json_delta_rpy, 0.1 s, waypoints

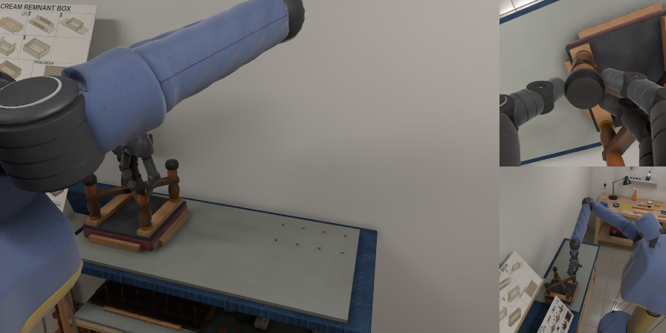R 604 -29 231, 1 0 -100, 38 92 1, 36, tips 0 -30 176, 15 29 177, -15 29 177. Base. Camera -352 -666 801, 87 27 -41, 30 -95 1

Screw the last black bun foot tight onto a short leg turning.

{"arm": {"position": {"x": 1.5, "y": -0.7, "z": 0.2}, "rotation": {"roll": 0.1, "pitch": 0.1, "yaw": -18.0}, "grip": 0.15, "thumb": {"thumb_x": 0.0, "thumb_y": 6.5, "thumb_z": -2.0}, "index": {"index_x": 0.0, "index_y": -5.5, "index_z": -1.5}, "middle": {"middle_x": 0.0, "middle_y": -5.5, "middle_z": -1.5}}, "base": {"forward": 0.1, "left": 0.1, "turn_left": 0.0}}
